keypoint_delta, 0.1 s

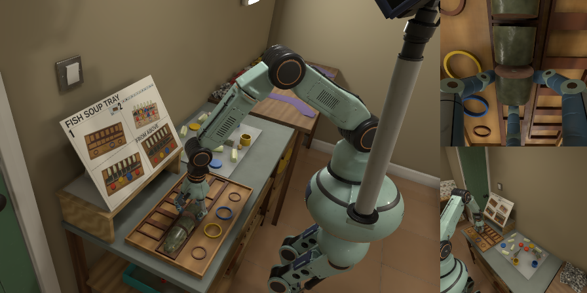R 1 832 817, 1 100 1, -59 -1 81, 45, tips 0 -36 146, 31 20 146, -16 9 146. Base. Camera 885, 6 56 83, 99 -11 0

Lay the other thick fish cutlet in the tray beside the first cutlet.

R501501500490499512507499488t500508498i490492497m507496496
